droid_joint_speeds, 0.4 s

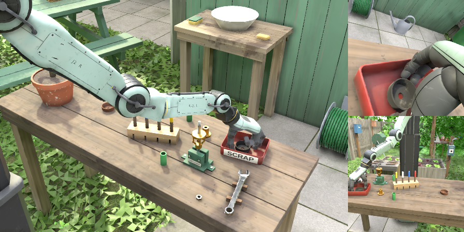R joints 30 35 40 -15 -39 24, 686 -361 23, 0 0 -100, 71 -71 0, 68, tips 19 13 149, 31 99 150, 8 101 150, -14 48 80. Torso joints 736. Camera -403 -672 911, 72 40 -56, 48 -88 -1

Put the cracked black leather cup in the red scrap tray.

[0.00, -0.10, 0.36, 0.07, -0.26, -0.09, 0.38, 0.000, -0.006, 0.000, 0.000, 0.006, 0.000, 0.001, 0.005, 0.000, 0.000, 0.000, 0.000, 0.000]
